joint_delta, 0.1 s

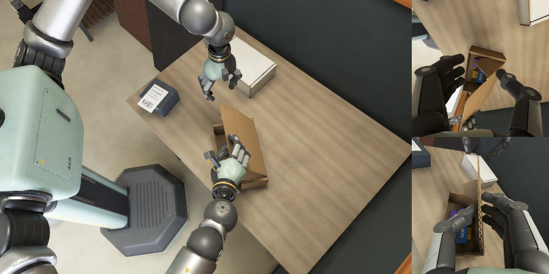R joints 100 56 -111 113 -13 17 136, 566 -41 256, 25 87 -43, 85 2 53, 5, tips 0 -13 145, 23 11 146, 0 9 147, -23 9 147. L joints 130 22 -128 92 -66 39 -15, 565 154 263, -5 -4 -100, 98 18 -5, 54, tips 0 37 145, 23 -35 147, 0 -35 147, -23 -35 146. Torso joints 735. Base. Camera 534 -319 967, -5 41 -91, 99 -13 -11

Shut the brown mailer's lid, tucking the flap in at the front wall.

R471526493541554440392495t500504500i500495500m500499500r500495500 L500500500501500500500501t500500500i500500500m500500500r500500500 B500500500
